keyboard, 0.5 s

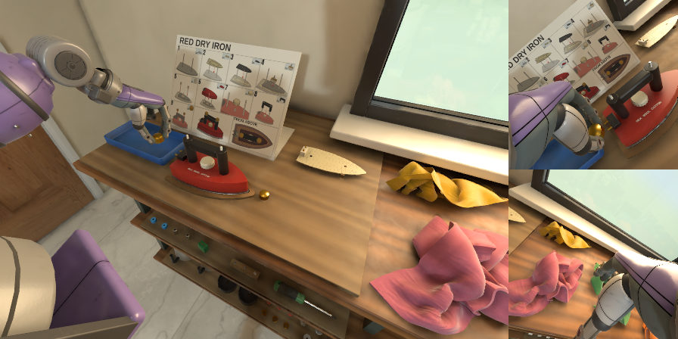R 382 242 50, 0 100 0, 65 0 76, 96, tips 15 -12 123, 21 106 124, 4 106 125, -13 107 122. L -233 314 458, 0 100 0, -57 0 -82, 17, tips 14 -29 125, 23 -61 125, 6 -61 125, -11 -43 55. Base. Head 41 43. Camera 460, 0 68 73, 100 0 0

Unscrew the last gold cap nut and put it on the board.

L> a39 f51 s6 e19 x15
